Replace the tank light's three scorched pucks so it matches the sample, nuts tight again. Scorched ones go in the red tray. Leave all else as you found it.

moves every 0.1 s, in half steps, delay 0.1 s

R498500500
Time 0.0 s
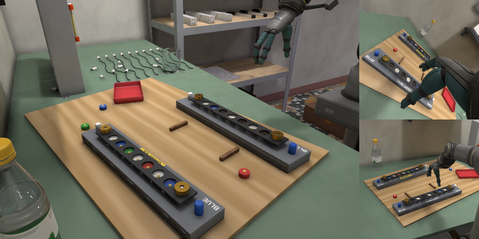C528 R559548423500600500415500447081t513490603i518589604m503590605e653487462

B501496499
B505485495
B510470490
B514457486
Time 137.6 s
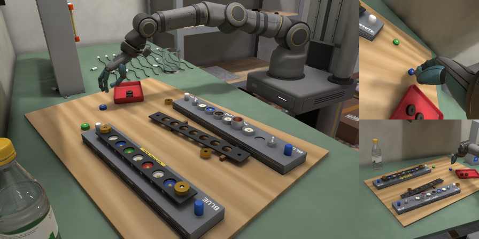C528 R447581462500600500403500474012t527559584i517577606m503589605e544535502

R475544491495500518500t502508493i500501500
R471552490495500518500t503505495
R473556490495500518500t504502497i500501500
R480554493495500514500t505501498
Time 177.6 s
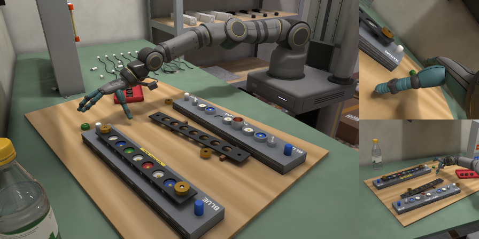C528 R442590433467592480422462451081t562479586i520605596m504610600e544546496

Rt514525499i501506496m500504498
Rt517562492i502513489m500510494
Rt499588482i502512488m500512492
Rt473584479m500511491
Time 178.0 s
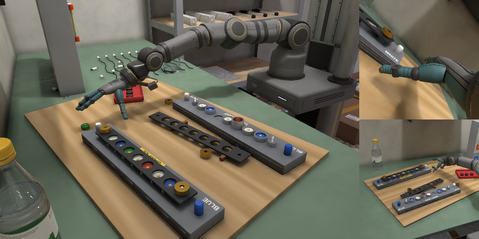C528 R442590433467592480422462451081t581516580i521614589m503617596e544546496

Rt469553486m500508492
Rt477524493i501503496m500506494
Rt487509498m500504496
Rt491504500
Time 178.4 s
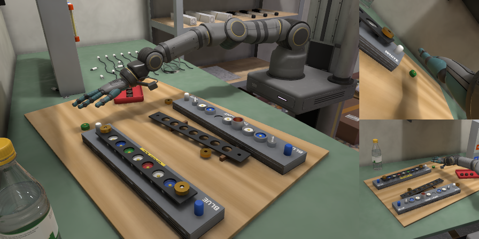C528 R442590433467592480422462451026t554584563i522617586m503628587e544546496

R506504500498502496500
R514514495493508488500t497501500
R522526491487514481500
R525534487483518475500
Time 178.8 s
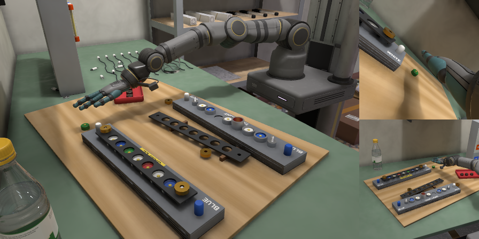C528 R443592432471593478419464454024t546587563i522617585m503629586e544546496

R525538487483518475500
R523536489485516477500
R518530491489512483500
R512520495493508488500
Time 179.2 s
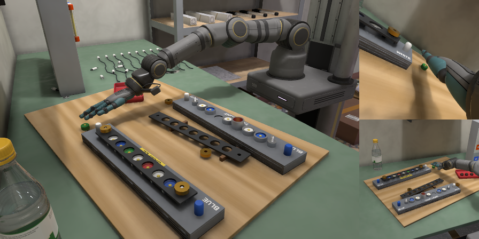C528 R448598429482594471410472467024t546587563i522617585m503629586e544545494

R506514498
R502510500
hold
Ri500503497
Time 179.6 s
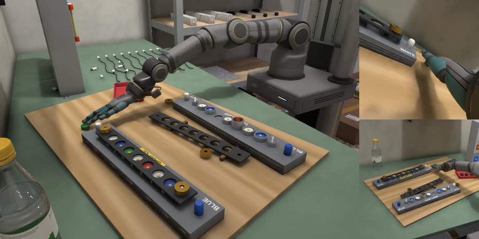C528 R449601429485594470408475469024t546587563i522618585m503629586e545546494

R498500502
hold
Ri500502497
hold
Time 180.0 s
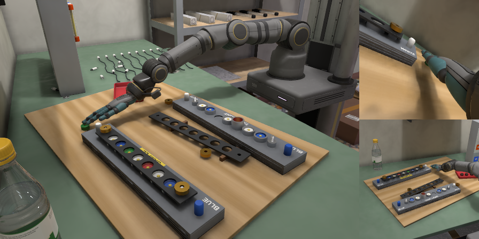C528 R449602429485594470408475469025t546587563i522620582m503629586e545547494

R502500500
R504504500i500501498
R506506502
R504506502i501502497
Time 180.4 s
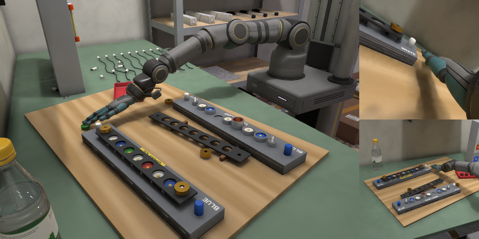C528 R449602429484594470408475469025t546587563i522619584m503629585e545547494

R506502504500500498500
R510500505
R521498511502500494500m500498502
R531496518504500492500m500498503
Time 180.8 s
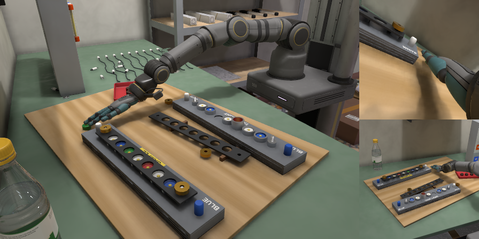C528 R451603429485594470408475469025t546587563i522619584m504630584e545544494

R539496522505500490500m500497503
R544496526505500490500
R546498525505500490500m499498502
R546498525505500488500m499496504
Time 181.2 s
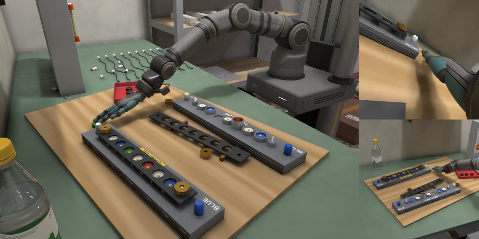C528 R458602433490596472407481469025t547587563i523619584m505631583e546534497

R546496525507500488500m498496504
R546496525507500488500m498496505
R546498525507500488500m498496505
R545498523505500488500
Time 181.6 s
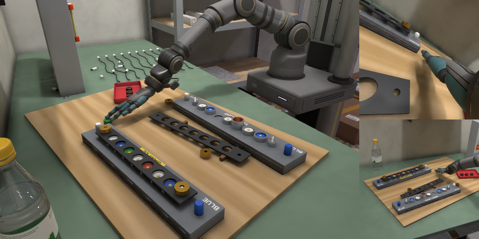C528 R466601438495597476406487468026t547587563i523619584m504632582e549524499

R545498523505500488500m498495507
R547498523505500486500m498494507
R545498523507500486500m498492509
R543500522507500486500i500502497m498490511
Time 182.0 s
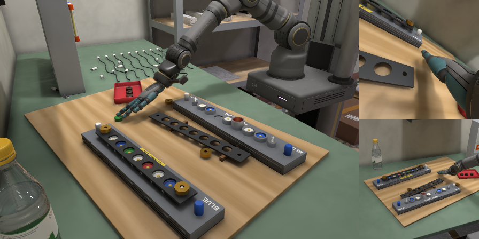C528 R475600442501598479405494468027t547587563i523619583m504633581e553517501

R537502518505498488500m498491510
R531504514505498488500m498491510
R521506511m498490511
hold
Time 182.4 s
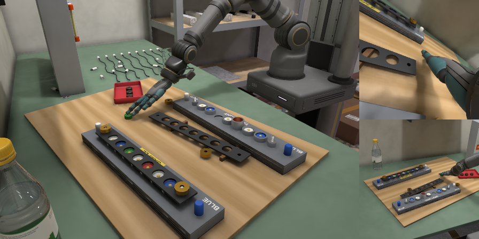C528 R481598446505598481405499467026t547587563i522619584m504632581e556512504

Rm497489512
hold
Rm497488513
Rm497487514
R502504498
R502496498m497486515
R500484498m497485515
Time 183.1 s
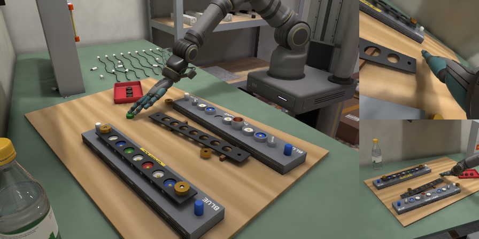C528 R482598446505598482406499467026t547587563i522619584m504631582e556511504

R496468498m497486513
R480460493504500496500m498487511
R455460489510500497500m499493505
R429470480516498501500m501505496
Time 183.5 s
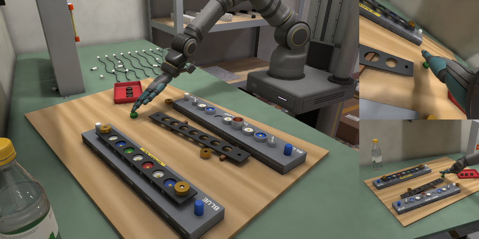C528 R481593446507598483405501467019t547587563i522619583m501618596e557510506

R406484475520496505500m502511491
R406496475520496507500m502510490
R423502480520496507500m501506494
R451500487516498507500m501504496
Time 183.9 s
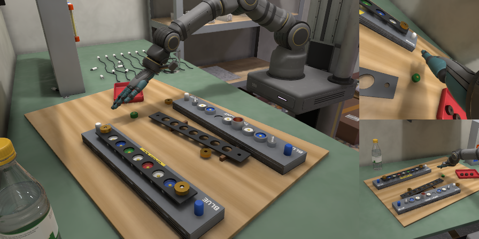C528 R466590442506600494406503466023t547587563i522619583m503625590e550522499

R476498493508498506500
hold
hold
hold
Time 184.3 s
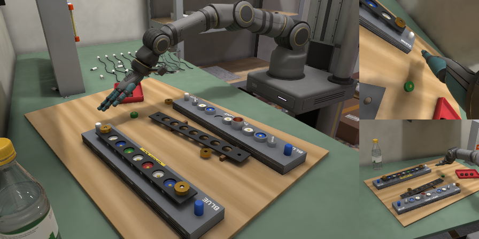C528 R460590441503600501406503465025t547587563i522619583m504629586e548532494

Ri500499500m500501498
Rt509494503i499496504m500499500
Rt519473517i498487512m500492508
Rt512447532i496479515m500480514
Rt484427538i497478514m500468515
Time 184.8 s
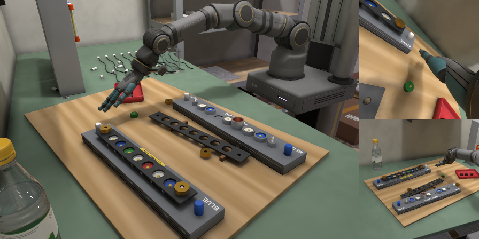C528 R460590441503600501406503465026t555580567i521613590m504625590e548532494

Rt451425526i498483509m500470510
Rt454450511i499491504
Rt470472500
hold
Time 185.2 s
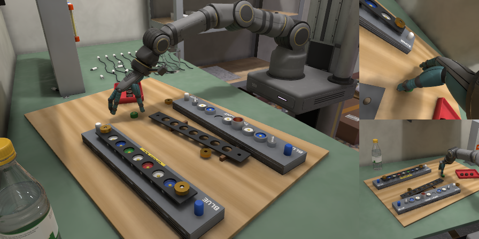C528 R460590441503600501406503465079t526500606i518591604m504592605e548532494

Rt495495498
Rt497503501i500493502m500497500
R502500502t498510501i500488501m500491500
R504502504t499515501i500485501m500488500
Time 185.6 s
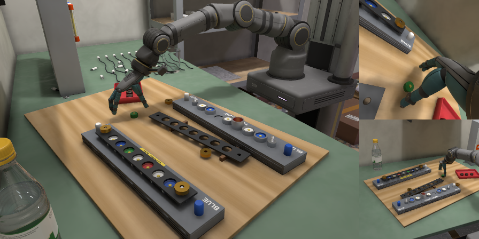C528 R460590441503600501406503465081t514490603i518588604m504589605e548532494

Rt500512500i500489500m500488500
R506502504500500502500t500510500i500489500m500488500
R506500504t500505500i500496500m499488500
R506500504t500506500i500496500m499495500
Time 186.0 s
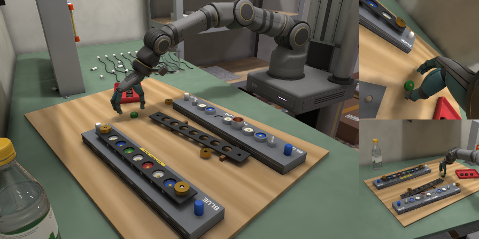C528 R460590441502600501406502465055t513505605i518572606m504575605e548530495

R504500504498498502500i500497500m500495500
R504500504t500504500
R504500504i500497500
R504502504t500501500i500499500
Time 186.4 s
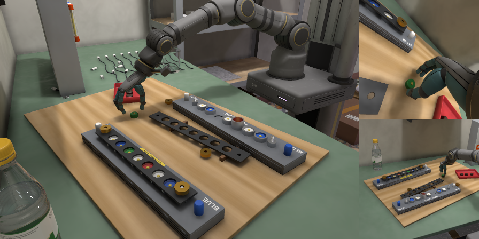C528 R461590442501600500407501464044t513511605i518567606m504567606e549527496

hold
R502500502
hold
hold
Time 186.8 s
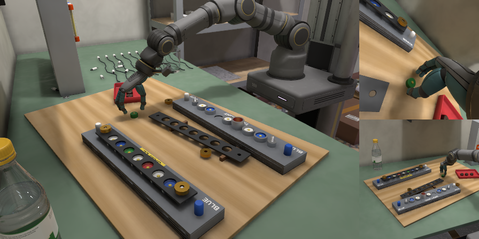C528 R462591442501600500407501464042t513512605i518566606m504566606e549527496

hold
R500506500500500502500t500505500i500494500m500495500
R498514500
R500520500i500494500m500494500
R498520500t500504500i500494500m500494500
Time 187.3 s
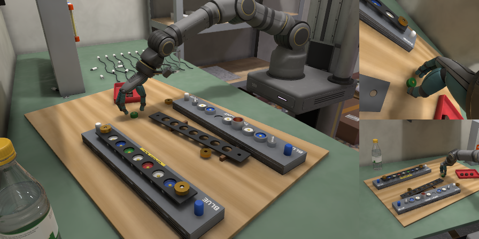C528 R462592442500600500407500464035t513515605i518562606m504563606e549527496

R500514502t500505500i500494500m500494500
Ri500494500m500494500
Rt500505500i500494500m500494500
Rt500505500i500494500m500494500
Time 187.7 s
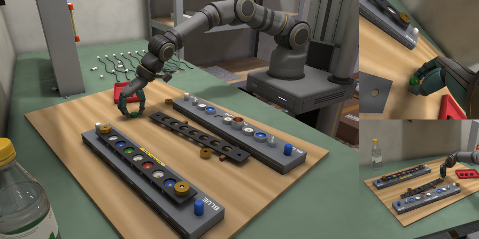C528 R462595442500600500407500464023t513520605i518555606m504556606e549528496

Rt500501500i500499500m500494500
Rt500504499i500496499m500499499
R500500500t500510497i500493497m500498498
Rt501515496i499491497m500497498
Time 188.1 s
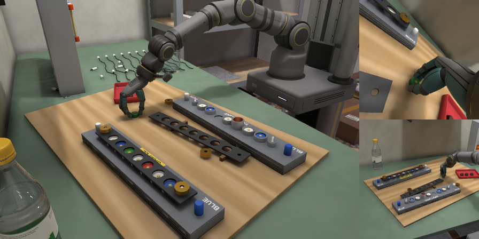C528 R462595442500600500407500464020t513520605i518552606m504552606e549528496

Rt501512497i499493498
R500496500
R500490500
R500478500i500492497
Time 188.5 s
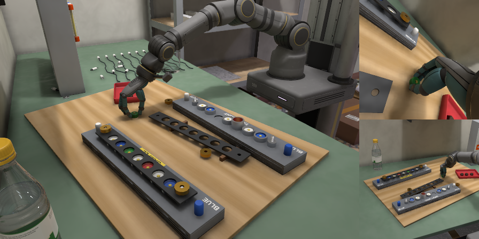C528 R462595442500600500407500464018t513522604i518552606m503552605e549528496

R500458502t501512497
R504438504
R516422507m500496498
R535420510
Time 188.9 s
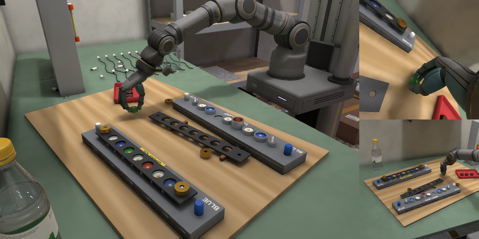C528 R462588442500600500407500464018t513522604i518552605m503552605e550525496

R561438515500496500500t501513497i499492497
R585462521500492500500
R604484526500486500500i499491497
R614494529500484500500t501515496
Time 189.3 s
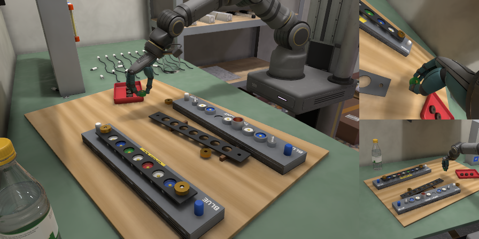C528 R471577444499600500408499462018t513522605i518551605m503552605e557511501

R618498529500482498500
R618500529500480498500
R618500529500480498500m500495498
R612502528500482498500
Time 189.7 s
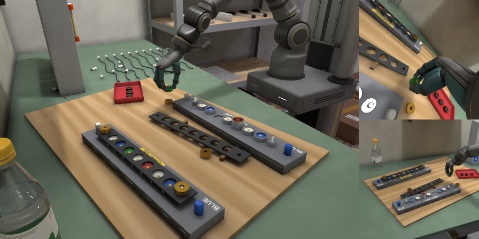C528 R492576449499600500412499452018t513522604i518552605m503552605e571497508

R593502523502484498500
R567502516502486498500
R537502510
hold
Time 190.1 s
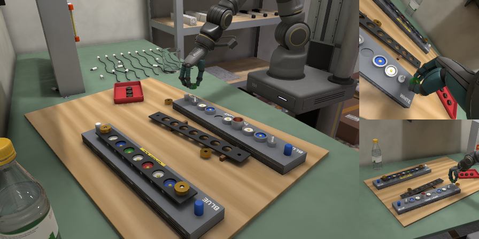C528 R510576454499600500418499443018t513522604i518552605m503552605e584491513

hold
hold
hold
hold
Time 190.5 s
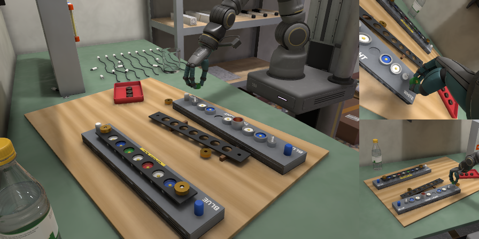C528 R512576454499600500419500442018t513522604i518552605m503552605e585490514

B500504500
B500516500
B500533500
B499547500
B499554500
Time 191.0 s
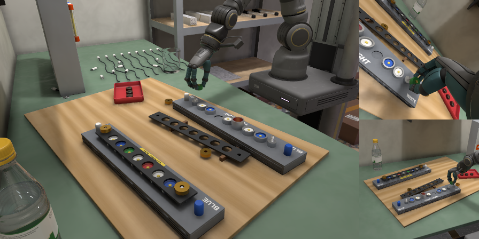C528 R514576449500600500419500442018t513522604i518552605m503552605e588490508

B499554500
B500548500
B500535500
B500518500
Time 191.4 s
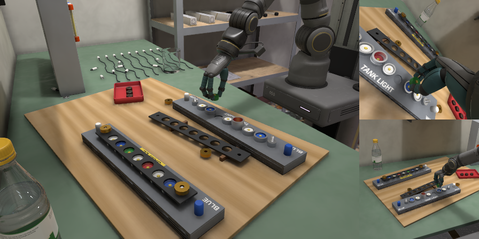C528 R525576429499600500419500442018t513522604i518552605m503552605e598490489

hold
hold
hold
hold
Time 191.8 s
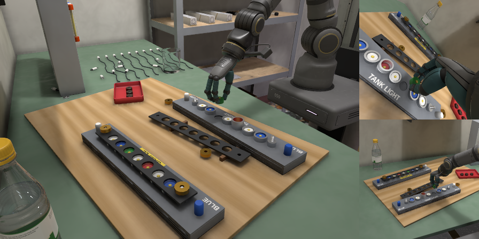C528 R526576426500600500418500442018t513522604i518552605m503552605e600490485

hold
hold
R500512500
R500524500
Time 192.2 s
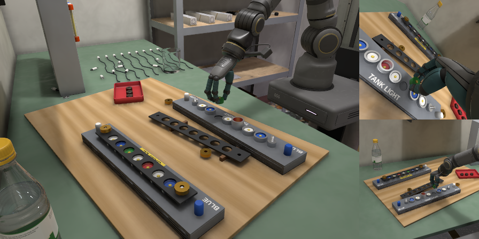C528 R526576426499600500419500442018t513522604i518552605m503552605e600490485

R500534500
R498532502
R498522502
hold
